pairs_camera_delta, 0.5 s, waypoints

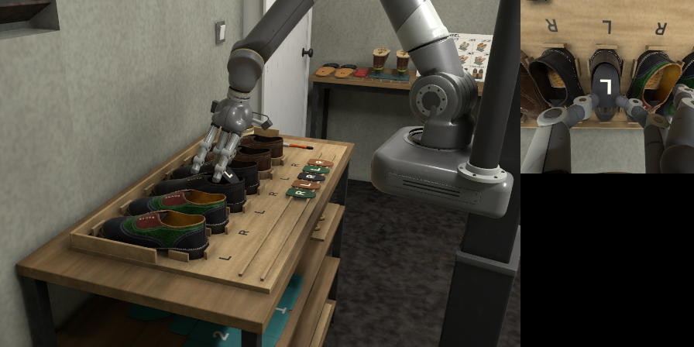R -98 -35 1345, -23 87 43, -35 34 -87, 28, tips 0 -26 176, 30 112 166, 0 25 178, -30 113 167. Base. Camera 641, 2 -92 -39

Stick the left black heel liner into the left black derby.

position x=+6 y=+31 z=+10 rotation rx=+0.1 ry=-0.1 rz=+0.1 grip=-15 thumb thumb_x=+0 thumb_y=+3 thumb_z=-1 index index_x=+0 index_y=+1 index_z=+0 middle middle_x=+0 middle_y=-4 middle_z=-1 ring ring_x=+0 ring_y=+0 ring_z=+0 | base forward=+0 left=+0 turn_left=+0.0
